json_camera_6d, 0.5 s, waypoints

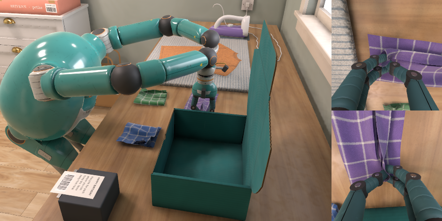R 143 21 1111, 2 85 52, 98 10 -19, 0, tips 0 -5 146, 12 4 147, -12 2 147. L 175 -82 1264, 0 85 53, -24 52 -82, 0, tips 0 3 145, 12 -6 148, -12 1 144. Base. Camera 1382, 0 -85 -53
{"right": {"position": [0.143, 0.021, 1.111], "rotation": [0.214, -0.515, 0.830, 0.977, 0.096, -0.192], "gripper": 0.000, "thumb": [0.000, -0.005, 0.146], "index": [0.012, 0.004, 0.147], "middle": [-0.012, 0.002, 0.147]}, "left": {"position": [0.175, -0.082, 1.264], "rotation": [0.971, 0.130, -0.200, -0.239, 0.518, -0.821], "gripper": 0.000, "thumb": [0.000, 0.003, 0.145], "index": [0.012, -0.006, 0.148], "middle": [-0.012, 0.001, 0.144]}, "base": [0.000, 0.000, 0.000]}

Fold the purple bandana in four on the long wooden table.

{"right": {"position": [0.138, 0.006, 1.102], "rotation": [0.214, -0.514, 0.831, 0.977, 0.103, -0.188], "gripper": 0.001, "thumb": [0.000, 0.026, 0.125], "index": [0.012, -0.023, 0.132], "middle": [-0.012, -0.024, 0.131]}, "left": {"position": [0.172, -0.098, 1.260], "rotation": [0.861, 0.270, -0.431, -0.508, 0.456, -0.731], "gripper": 0.000, "thumb": [0.000, -0.027, 0.124], "index": [0.012, 0.023, 0.131], "middle": [-0.012, 0.019, 0.133]}, "base": [0.000, 0.000, 0.000]}
